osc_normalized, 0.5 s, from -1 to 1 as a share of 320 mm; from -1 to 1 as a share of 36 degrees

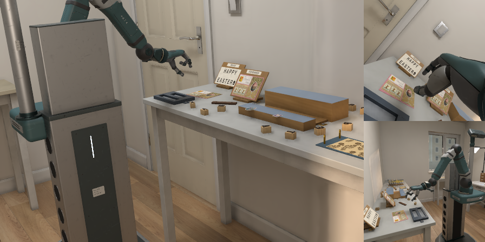R 79 -573 935, 0 -55 -84, 1 -84 55, 25, tips 15 19 125, 15 75 126, 6 44 74. Base. Camera -1608 520 1283, 81 -51 -28, -55 -83 -8

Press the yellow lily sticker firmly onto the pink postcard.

done
